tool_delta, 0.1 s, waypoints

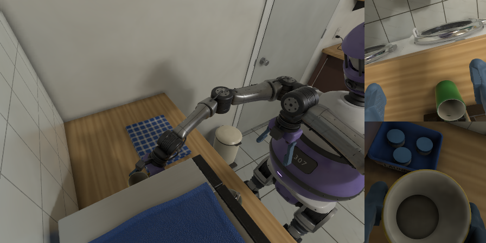R -153 660 363, -57 74 -35, -53 0 85, 86. L 324 514 417, 0 100 0, 50 0 -87, 100. Camera 744, 1 68 73, 100 -2 0

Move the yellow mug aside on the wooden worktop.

R498499506500500500490 L501500500
